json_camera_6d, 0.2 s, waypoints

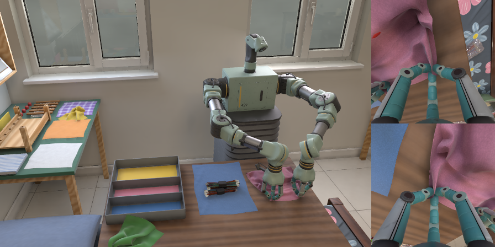R 388 329 1416, 4 88 47, 99 -10 10, 4, tips 0 -7 146, 8 8 146, -8 8 146. L 523 318 1431, 0 89 46, 98 -10 19, 2, tips 0 7 146, 8 -6 146, -8 -7 146. Base. Camera 973, -2 -88 -47
{"right": {"position": [0.388, 0.329, 1.416], "rotation": [-0.137, -0.458, 0.879, 0.990, -0.096, 0.104], "gripper": 0.004, "thumb": [0.000, -0.007, 0.146], "index": [0.008, 0.008, 0.146], "middle": [-0.008, 0.008, 0.146]}, "left": {"position": [0.523, 0.318, 1.431], "rotation": [-0.211, -0.453, 0.866, 0.977, -0.100, 0.186], "gripper": 0.002, "thumb": [0.000, 0.007, 0.146], "index": [0.008, -0.006, 0.146], "middle": [-0.008, -0.007, 0.146]}, "base": [0.000, 0.000, 0.000]}

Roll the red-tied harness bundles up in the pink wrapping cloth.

{"right": {"position": [0.387, 0.327, 1.415], "rotation": [-0.136, -0.463, 0.876, 0.990, -0.094, 0.104], "gripper": 0.000, "thumb": [0.000, -0.001, 0.143], "index": [0.001, 0.000, 0.142], "middle": [-0.001, 0.001, 0.141]}, "left": {"position": [0.523, 0.317, 1.431], "rotation": [-0.212, -0.456, 0.864, 0.977, -0.100, 0.187], "gripper": 0.000, "thumb": [0.000, 0.001, 0.143], "index": [0.000, -0.001, 0.141], "middle": [-0.001, 0.000, 0.141]}, "base": [0.000, 0.001, 0.000]}
